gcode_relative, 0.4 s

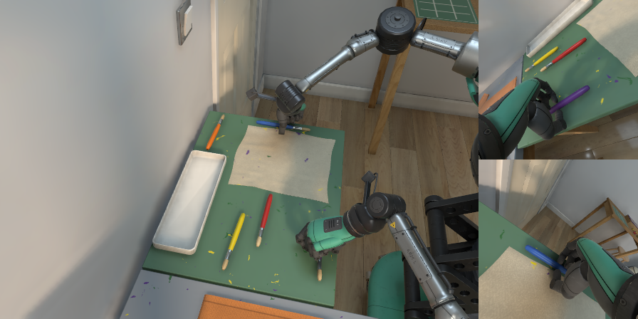R 609 -210 -4, 0 0 -100, 2 -100 0, 4, tips 17 32 106, 19 59 108, 6 44 74, -10 40 66, -21 39 60. L 460 204 -6, -1 0 -100, -99 -11 1, 6, tips 17 -32 105, 18 -63 106, 6 -44 64, -10 -41 57, -21 -40 52. Base. Camera 521 812 834, 15 -71 -69, -97 -23 2

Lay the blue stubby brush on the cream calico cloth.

T1 G91 G1 X0.0 Y0.0 Z0.0 A0.0 B0.0 C0.0 S0.0
T1 M100 (thumb) 0.9 2.9 -1.7
T1 M100 (index) 0.5 -4.4 -1.6
T1 M100 (middle) -0.3 0.0 -3.6
T1 M100 (ring) -0.7 -0.1 -3.1
T1 M100 (little) -0.5 -0.7 -2.0
T2 G91 G1 X0.0 Y0.0 Z0.0 A0.0 B0.0 C0.0 S1.6
T2 M100 (thumb) 1.1 -2.8 0.0
T2 M100 (index) 0.3 3.9 -0.5
T2 M100 (middle) 0.0 -1.0 -0.8
T2 M100 (ring) -0.5 -2.3 -1.2
T2 M100 (little) -0.3 -0.7 -0.9
